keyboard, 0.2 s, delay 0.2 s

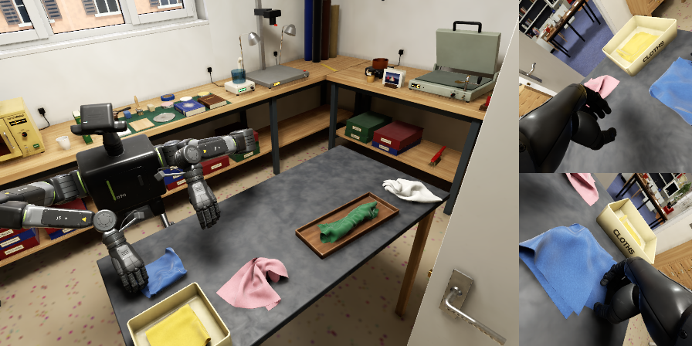R -456 806 655, -6 100 -8, 74 -1 -67, 32, tips 15 23 124, 21 70 126, 4 70 125, -13 71 121, -27 73 109. L -243 684 784, 0 100 0, -44 0 90, 26, tips 15 -26 124, 21 -67 125, 4 -67 126, -12 -68 122, -28 -70 109. Base. Camera 823, -4 54 84, 100 8 0

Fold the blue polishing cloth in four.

R> a1 f2
